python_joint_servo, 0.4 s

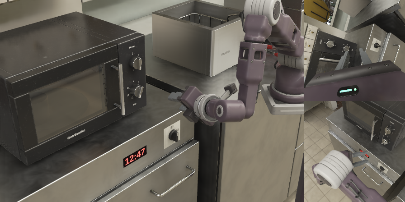R joints -51 48 7 113 -58 83 38, 468 111 72, 42 -84 -36, -67 -2 -74, 38. Camera 532 1218 688, 1 -88 -48, -100 0 -2
arm.servo_j([-0.887, 0.837, 0.123, 1.975, -1.019, 1.451, 0.669])
arm.gripper.move(0.038)

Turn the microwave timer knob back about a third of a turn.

arm.servo_j([-0.878, 0.967, 0.014, 2.155, -1.303, 1.427, 0.750])
